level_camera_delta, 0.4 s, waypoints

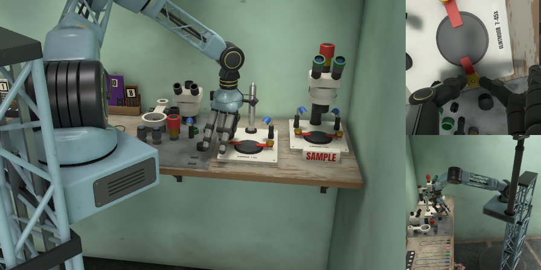R 81 663 1400, 0 100 0, -47 0 -88, 21, tips 0 -24 176, 30 106 172, 0 20 177, -30 102 173. Base. Camera 717, 0 43 90, 100 1 0

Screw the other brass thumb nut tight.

R500500501500583500485t500509497i500497501m500488496r500493503 B500500500
